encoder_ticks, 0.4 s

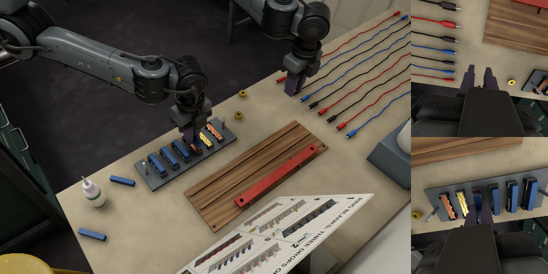R joints 3 3 -45 85 -34 -83 69, 297 23 64, 1 -1 -100, 16 -99 1, 11. L joints -16 -3 10 106 37 -90 -38, 309 340 105, 0 0 -100, 15 -99 0, 22. Torso joints 757. Base. Camera 747 -177 710, -53 28 -80, 47 88 0
2080,2087,1538,3010,1663,1103,2836,11,1866,2014,2157,3255,2464,1029,1615,22,757,0,0,2048

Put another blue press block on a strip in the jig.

2081,2087,1534,3003,1670,1114,2839,0,1866,2014,2157,3255,2464,1029,1614,22,757,0,0,2048
